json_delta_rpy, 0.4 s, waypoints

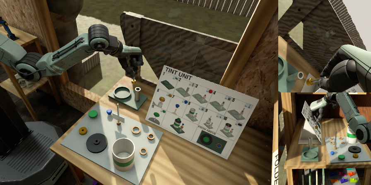R 735 320 245, 34 1 -94, 18 98 8, 0, tips 20 45 148, 22 67 150, 8 54 78, -14 51 69. Camera 1011 -292 770, -26 67 -70, 91 41 5

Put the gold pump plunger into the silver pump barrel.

{"arm": {"position": {"x": 5.2, "y": 41.8, "z": -60.0}, "rotation": {"roll": 0.4, "pitch": -0.5, "yaw": 0.1}, "thumb": {"thumb_x": 0.7, "thumb_y": 5.9, "thumb_z": -2.0}, "index": {"index_x": 0.8, "index_y": -5.8, "index_z": -1.7}, "middle": {"middle_x": 0.0, "middle_y": -0.6, "middle_z": 0.5}, "ring": {"ring_x": 0.0, "ring_y": -0.3, "ring_z": 0.6}}}
